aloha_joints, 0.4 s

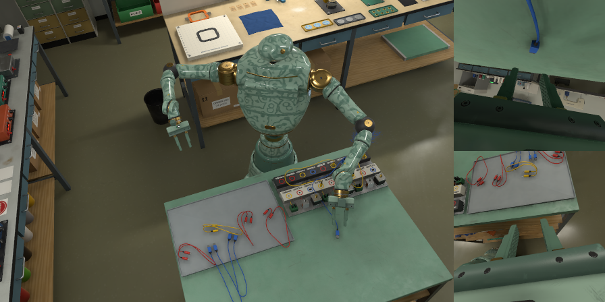R joints 97 92 -92 116 -92 54 -31, 461 -379 241, 57 41 -71, 58 -82 -1, 40. L joints 59 53 -72 77 36 -36 -114, 660 402 72, 82 5 -58, -7 100 0, 40. Torso joints 389. Base. Camera 1559 231 1640, -60 -22 -77, -23 97 -9
[1.036, 0.928, -1.254, 1.350, 0.636, -0.635, -1.984, 0.36, 1.685, 1.610, -1.602, 2.024, -1.614, 0.949, -0.533, 0.36, 0.389, 0.000, 0.000, 0.000]

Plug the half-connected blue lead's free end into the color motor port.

[1.023, 0.915, -1.251, 1.328, 0.612, -0.615, -1.979, 0.36, 1.685, 1.610, -1.602, 2.024, -1.614, 0.948, -0.533, 0.36, 0.389, 0.000, 0.000, 0.000]
